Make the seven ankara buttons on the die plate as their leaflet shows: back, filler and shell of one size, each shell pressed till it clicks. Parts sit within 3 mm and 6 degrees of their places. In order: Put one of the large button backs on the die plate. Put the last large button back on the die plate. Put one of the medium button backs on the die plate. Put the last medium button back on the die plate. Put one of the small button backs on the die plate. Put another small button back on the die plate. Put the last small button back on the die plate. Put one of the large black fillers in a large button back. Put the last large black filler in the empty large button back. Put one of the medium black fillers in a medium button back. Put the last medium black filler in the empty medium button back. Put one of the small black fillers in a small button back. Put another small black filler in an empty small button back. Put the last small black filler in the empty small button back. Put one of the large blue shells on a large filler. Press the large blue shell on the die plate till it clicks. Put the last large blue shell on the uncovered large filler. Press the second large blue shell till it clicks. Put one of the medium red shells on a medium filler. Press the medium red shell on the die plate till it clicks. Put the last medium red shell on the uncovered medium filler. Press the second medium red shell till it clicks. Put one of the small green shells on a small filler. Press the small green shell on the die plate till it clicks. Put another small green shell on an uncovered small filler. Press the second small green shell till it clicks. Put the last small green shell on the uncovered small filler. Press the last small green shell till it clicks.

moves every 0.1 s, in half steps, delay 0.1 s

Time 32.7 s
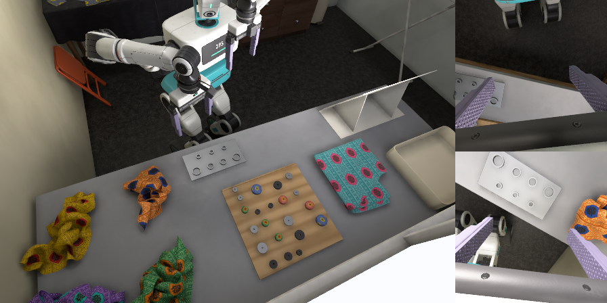C558 R476678387500600500429500430128e408623416 L519665459500600500571500571128e559612521

hold
R500496500 L500496500
R500488500e500488500 L500486500e500488500
R500474500e500472500 L500474500e500472500
R500462500e500462500 L500464500e500462500
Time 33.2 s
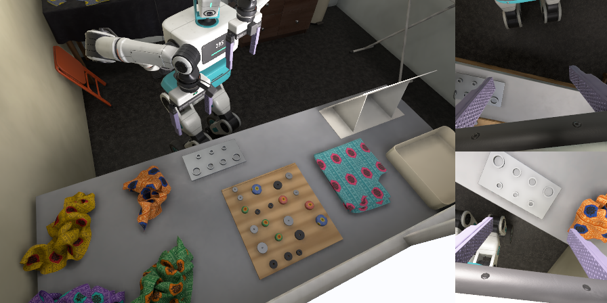C558 R476675387500600500429500430128e408622416 L519663459500600500571500571128e559611521

R500454500e502458500 L500454500e498460500
R500452500e502456502 L500450500e498458500
R500452500e502456500 L500452500e498458500
R500456500e500458500 L500458500e500458500
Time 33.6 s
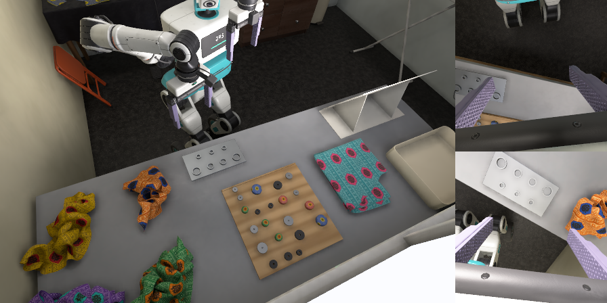C558 R476664387500600500429500430128e408611416 L519651459500600500571500571128e558600521

R500460500e500458500 L500460500e500458500
R500460500e500458500 L500460500e500458500
R500460500e500460500 L500458500e500458500
R500460500e500460500 L500458500e500460500
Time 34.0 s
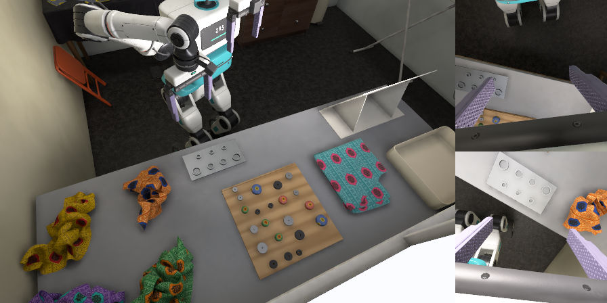C558 R476656387500600500429500430128e408604416 L519644459500600500571500571128e558593521

R500460500e500460500 L500460500e500460500
R500460500e500460500 L500462500e500460500
R500460500e500460500 L500462500e500460500
R500462500e498462500 L500462500e502460500
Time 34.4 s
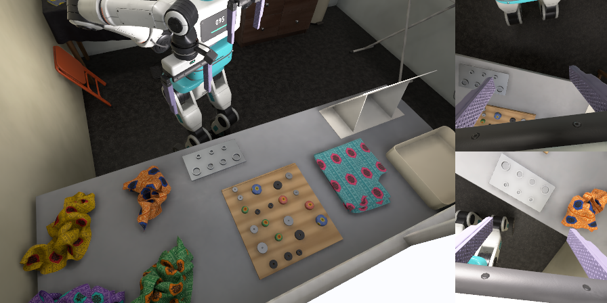C558 R476646387500600500429500430128e408593416 L519634459500600500571500571128e558582521

R500462500e498460500 L500462500e502460500
R500464500e498460500 L500462500e502460500
R500470500e498462498 L500470500e502460500
R500482500e496476497 L500482500e502474500
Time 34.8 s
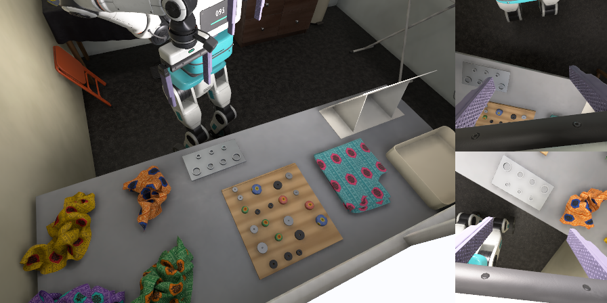C558 R476638387500600500429500430128e408584416 L519626459500600500571500571128e559574521

hold
hold
hold
hold
